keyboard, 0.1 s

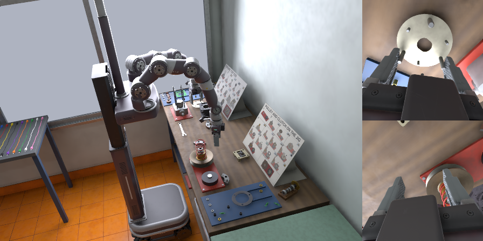R 96 1058 1440, -1 100 0, -21 0 -98, 74. L -6 1152 2133, 1 100 1, -84 1 -54, 83. Base. Camera 1188, -6 53 85, 99 11 0

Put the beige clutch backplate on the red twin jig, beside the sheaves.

L> a1 r22 s2 q1 x10
